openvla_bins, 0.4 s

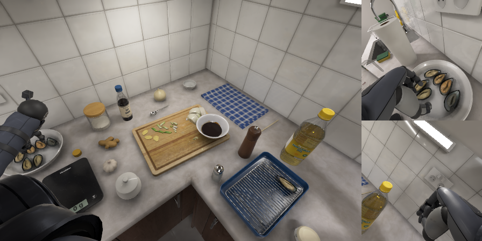R 524 41 424, 24 40 88, 56 -80 22, 0, tips 21 44 80, 17 48 125, 6 44 74, -10 40 66, -22 39 60. L -584 90 676, -12 48 87, 87 -37 32, 27, tips 16 -18 124, 15 -76 126, 7 -43 74, -10 -40 66, -22 -39 60. Base. Head 25 46. Camera 650, 0 -70 -72

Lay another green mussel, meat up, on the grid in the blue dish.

128 128 128 128 128 128 0 128 128 128 128 128 128 128 128 128 128 128 128 128 128 128 121 142 123 127 115 129 72 128 128 128 128 128 128 128 128 128 128 128 128 128 128 128 128 128 128 128 128
